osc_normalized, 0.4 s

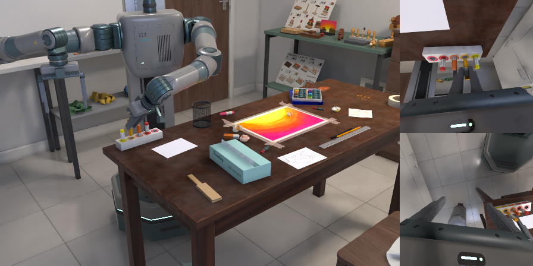R 484 -424 168, 0 0 -100, 0 100 0, 128. L 557 -195 89, -62 -34 -71, 49 -87 -1, 16. Base. Camera 1997 -348 686, -87 26 -41, 29 96 -2

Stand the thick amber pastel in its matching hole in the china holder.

[0.000, 0.000, 0.000, 0.000, 0.000, 0.000, -1.00, -0.001, -0.001, -0.033, 0.000, 0.000, 0.000, 0.85, 0.000, 0.000, 0.000]
